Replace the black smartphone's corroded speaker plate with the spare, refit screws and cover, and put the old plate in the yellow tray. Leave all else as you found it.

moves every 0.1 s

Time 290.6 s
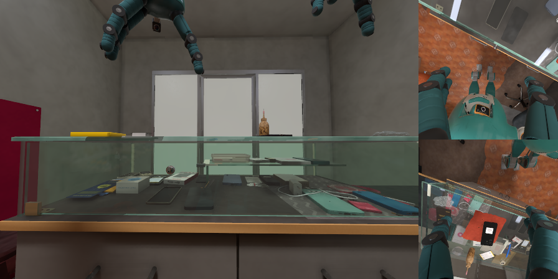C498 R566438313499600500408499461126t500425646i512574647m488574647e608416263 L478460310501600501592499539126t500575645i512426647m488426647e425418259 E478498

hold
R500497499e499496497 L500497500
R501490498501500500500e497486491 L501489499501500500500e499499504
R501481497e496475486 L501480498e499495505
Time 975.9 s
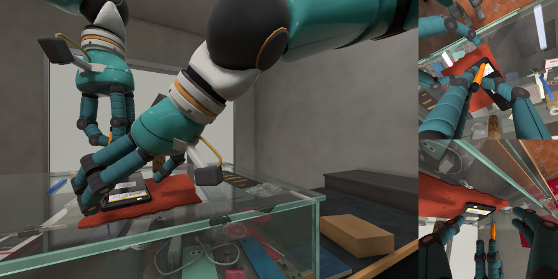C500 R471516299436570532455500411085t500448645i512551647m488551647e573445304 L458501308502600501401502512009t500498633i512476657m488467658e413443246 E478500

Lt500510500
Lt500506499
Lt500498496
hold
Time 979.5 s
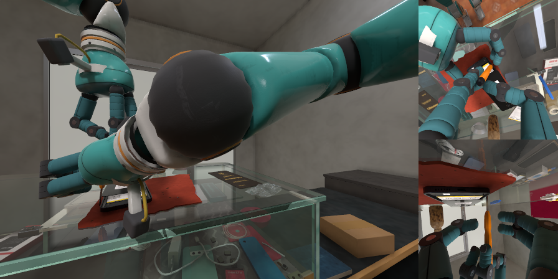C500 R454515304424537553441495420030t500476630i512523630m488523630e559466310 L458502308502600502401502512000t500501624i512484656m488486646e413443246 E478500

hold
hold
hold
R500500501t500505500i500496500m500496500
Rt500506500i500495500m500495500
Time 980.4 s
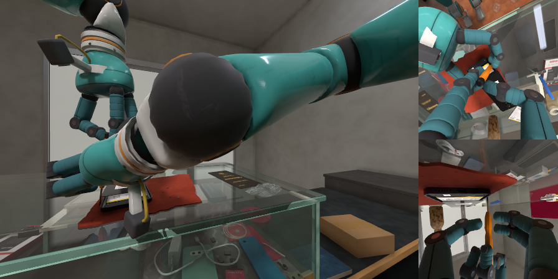C500 R454515304424537553441495420015t500482630i512515630m488515630e559466310 L458502308502600501401502512000t500501624i512484656m488486646e413443246 E478500

Rt500503500i500495500m500495500
Rt500504500i500495500m500495500
Rt500504500i500495500m500495500
Rt500504500i500495500m500495500
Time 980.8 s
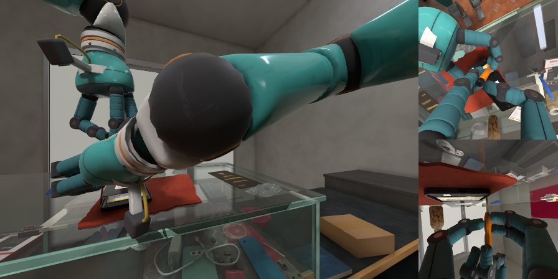C500 R454515304424537553441495420007t500486630i512510631m488510631e559466310 L458502308502600501401502512000t500501624i512484656m488486646e413444246 E478500

Rt500499500i500495500m500501500
Rt500501498i500499499m500499499
Rt500504497i500498498m500497498
Rt500506497i500497497m500496498
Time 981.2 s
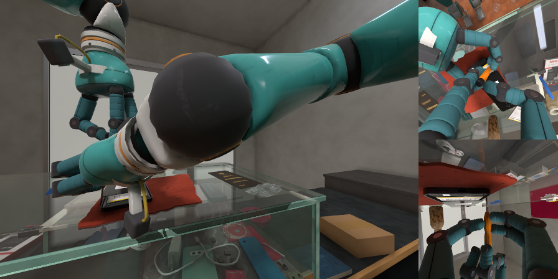C500 R454515304424537553441495420006t500486629i512509631m488510631e559466310 L458502308502600501401502512000t500501624i512484656m488486646e413443246 E478500

Rm500496498
Rt500505498i500495497m500495498
Lt500512511i500489499m500490500
Lt500518514m500484500
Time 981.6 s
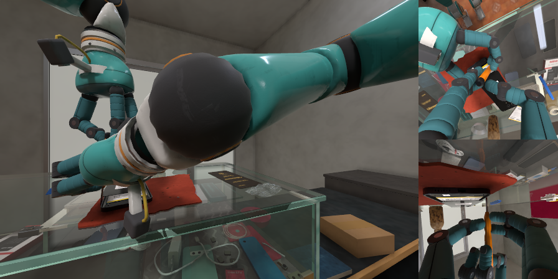C500 R454515304424537553441495420005t500487629i512509631m488509631e559466310 L458502308502600501401502512010t500507630i512480656m488481646e413443246 E478500

Ri500494497 Lt500518513i500489499m500485500
Lt500516510i500489498
Lt500514508i500489498
Lt500511506i500489497
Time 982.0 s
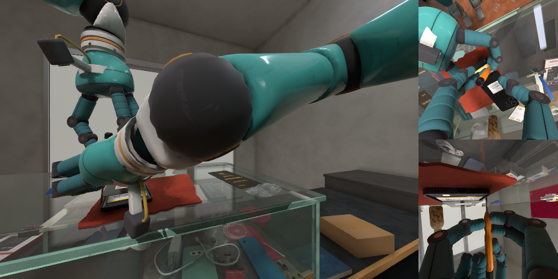C500 R454515304424537553441495419005t500487629i512509631m488509631e559466310 L458502308502600501401502512043t500528644i512467654m488469646e413444246 E478500

Li500490497
Li500495497
Li500500497
Li500504497
Li500506497
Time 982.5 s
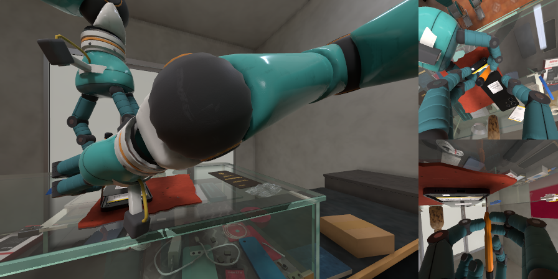C500 R454515304424537553441495420005t500487629i512509631m488509631e559466310 L458502308502600501401502512049t500532646i512463649m488469646e413444246 E478500

Li500506497
hold
L500498500
L500489500
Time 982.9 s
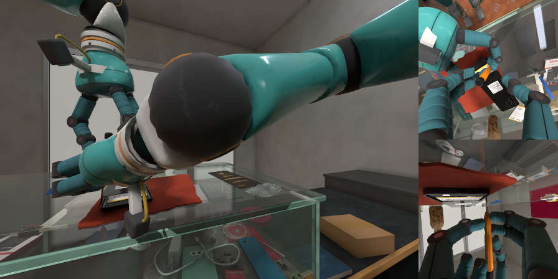C500 R454515304424537553441495420005t500487629i512509631m488509631e559466310 L458502308502600501401502512046t500532646i512469647m488469646e413443246 E478500

L500480500
L499477500
L497479500
L491485499499500501500
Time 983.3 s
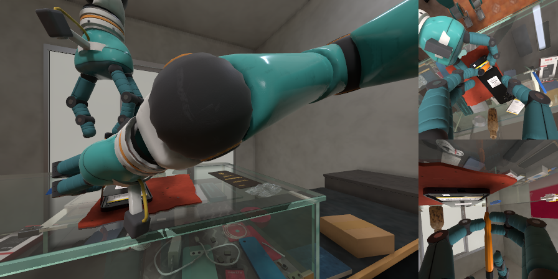C500 R454515304424537553441495420005t500487629i512509631m488509631e559466310 L457493308502600502401502512046t500532646i512469646m488469646e414440245 E478500

L488491499498500502500
Ri500494495m500496498 L491496500
L497499500
hold
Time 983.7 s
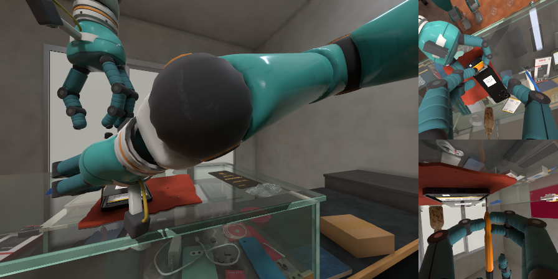C500 R454515304424537553441495420005t500487629i512509631m488509631e559466310 L454490307500600500401500512046t500532646i512469646m488469646e414439244 E478500

hold
hold
Lt500506502i500494502m500494502
Lt500520504i500484503m500485503
Lt500532502i500468502m500468502
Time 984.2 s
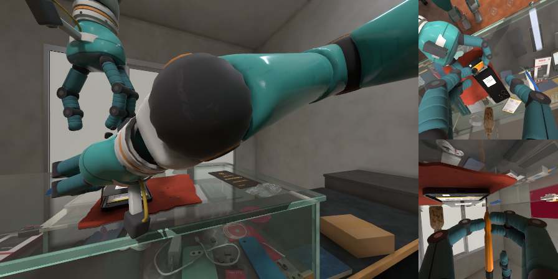C500 R454515304424537553441495420005t500487629i512509630m488509631e559466310 L454490307500600500401500512070t500545649i512458649m488459649e414439244 E478500

Lt500534498i500468499m500468499
hold
Lt500512497i500487497m500487497
Li500492498m500492498
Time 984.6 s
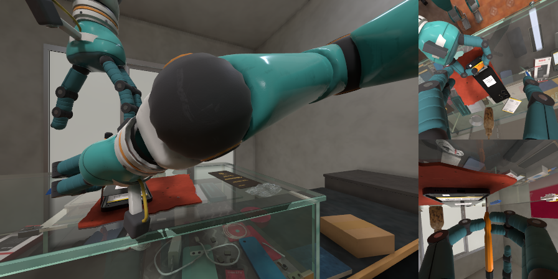C500 R454515304424537553441495420005t500487629i512509630m488509631e559466310 L454490307500600500401500512126t500574646i512429647m488430647e414439244 E478500

Lt500503499
Lt500497500i500504500m500504500
Lt500488500i500512500m500512500
Li500511500m500512500
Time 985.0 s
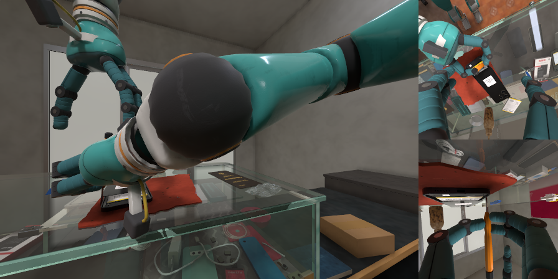C500 R454515304424537553441495420005t500487629i512509630m488509631e559466310 L454490307500600500401500512114t500567647i512436647m488436647e414439244 E478500

Lt500491499i500510499m500510499
Lt500493499i500510499m500511499
Lt500494500i500511500m500511500
Lt500494500i500512500m500512500
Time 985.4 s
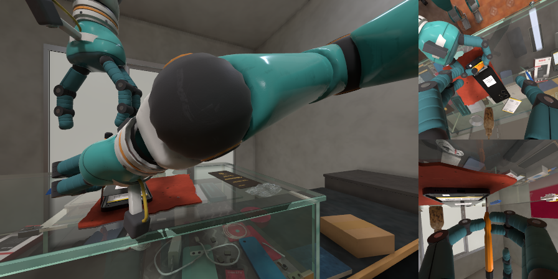C500 R454515304424537553441495420005t500487629i512509630m488509631e559466310 L454490307500600500401500512092t500558646i512448647m488449646e414439244 E478500

Lt500493500i500512500m500513500
Lt500492500i500512500m500512500
Lt500491500i500512500m500512500
Lt500491500i500512500m500512500
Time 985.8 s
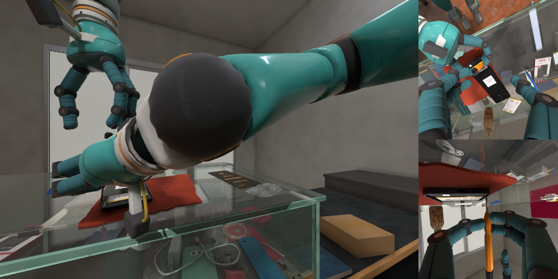C500 R454515304424537553441495420005t500487629i512509630m488509631e559466310 L454490307500600500401500512068t500548646i512463647m488464646e414439244 E478500

Lt500491500i500512500m500512500
Rt500504499i500493496 Lt500491500i500512500m500512500
Lt500489500i500512500m500512500
Lt500488500i500507500m500505500
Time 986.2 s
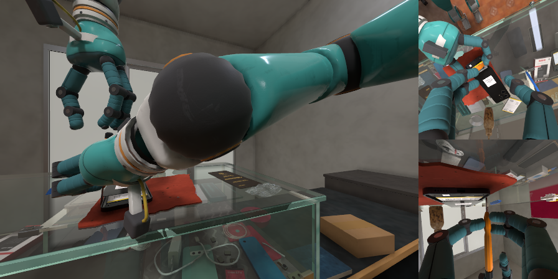C500 R454515304424537553441495420005t500486630i512509631m488509631e559466310 L454490307500600500401500512041t500536646i512477647m488478647e414439244 E478500

Lt500488500i500505500m500505500
Lt500487500i500504500m500503500
Lt500496498i500503499m500503499
Lt500486495i500513496m500512496
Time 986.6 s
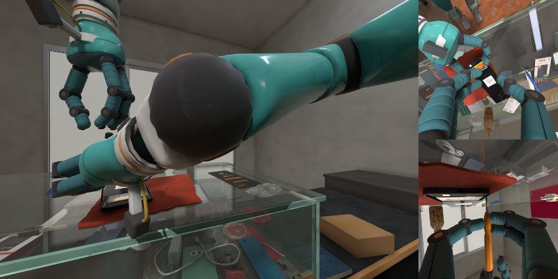C500 R454515304424537553441495420005t500486630i512509631m488509631e559466310 L454490307500600500401500512025t500524645i512482646m488482646e414439244 E478500

Lt500497500i500502500m500501500
Lt500487497i500507498m500507498
Lt500502502i500495502m500495502
Lt500502502
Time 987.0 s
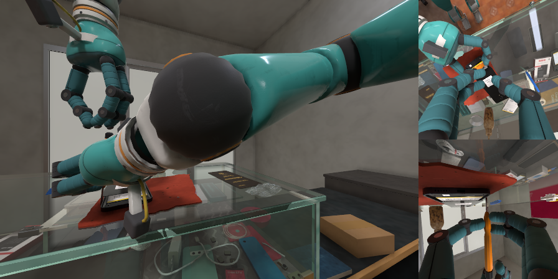C500 R454515304424537553441495420005t500486630i512509631m488509631e559466310 L454490307500600500401500512013t500516644i512486646m488485645e414439244 E478500

hold
hold
hold
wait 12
R499500500500500499500
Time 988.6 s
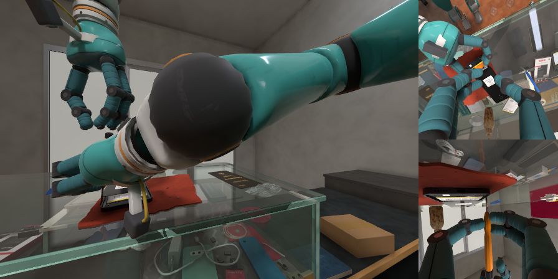C500 R454515304424537553441495420005t500486630i512509631m488509631e559466310 L454490307500600500401500512020t500519646i512483647m488482646e414439244 E478500

R499500501499500497500
R498500501498500496500
R498499501498501497500
R498499501498500497500
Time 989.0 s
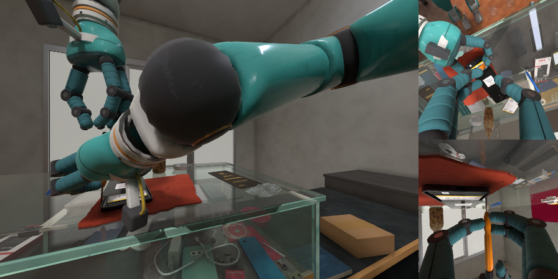C500 R454515305426542553440496420005t500486630i512509630m488509631e558464310 L454490307500600500401500512020t500519646i512483647m488482646e414439244 E478500

R498499501498500496500
R498499500498500496500
R498499500498500496500
R498500500498500496500 L500503500
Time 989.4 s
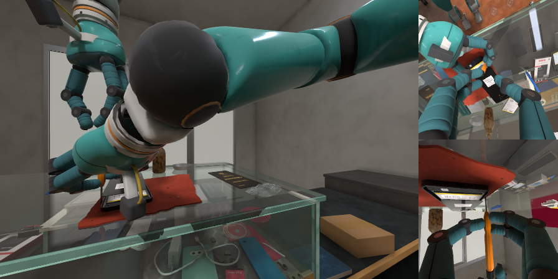C500 R453515305429548552440498420005t500486630i512509630m488509631e557460309 L454490307500600500401500512020t500519646i512483647m488482646e414439244 E478500

R498499500498500497500 L500507500
R498499501498500497500 L500509500
R498499501498500496500 L500508500
L500507500
